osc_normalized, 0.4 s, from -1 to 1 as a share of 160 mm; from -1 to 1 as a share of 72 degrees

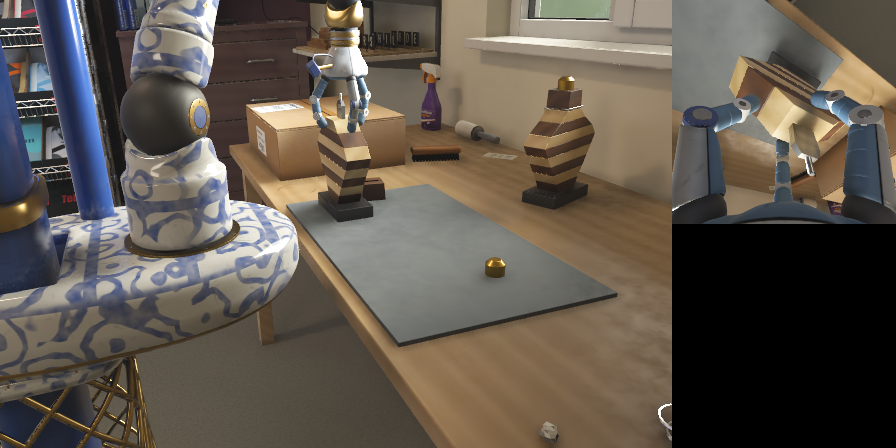R 419 309 205, -2 3 -100, 1 100 3, 68, tips 0 -39 146, 39 20 147, -38 20 146. Base. Camera 28 -791 431, 29 89 -36, 94 -33 -4

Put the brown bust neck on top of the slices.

[0.000, 0.001, 0.033, 0.000, 0.000, 0.000, 0.00, 0.000, -0.007, -0.001, -0.006, 0.000, 0.001, 0.006, 0.000, -0.001, 0.000, 0.000, 0.000]
